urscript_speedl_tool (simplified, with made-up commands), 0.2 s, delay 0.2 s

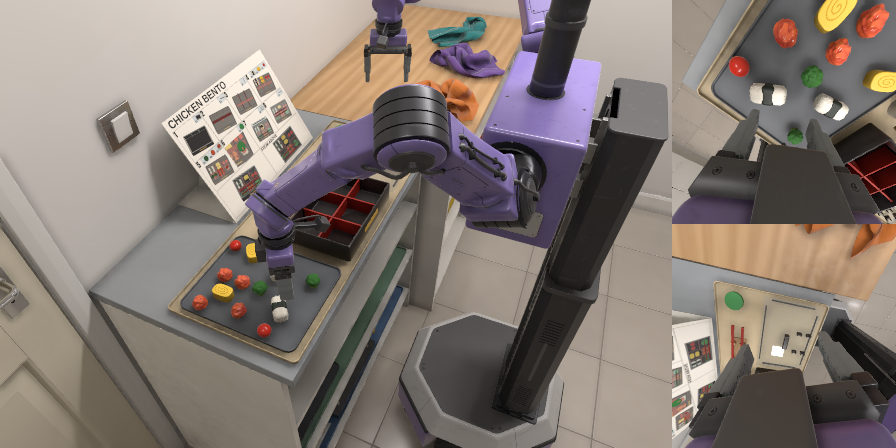R 113 634 1247, -1 100 0, 100 1 -6, 94. L -138 771 645, 0 100 1, -14 -1 99, 68. Base. Camera 850, -3 69 72, 100 4 0

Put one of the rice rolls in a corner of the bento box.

right: speedl(in_tool([0.000, 0.000, 0.000, 0.00, 0.00, 0.00]), a=5)
right: rq_move(0)
left: speedl(in_tool([0.003, -0.003, 0.004, 0.00, 0.00, -0.03]), a=5)
left: rq_move(70)
set_base([0.000, 0.000, 0.00])
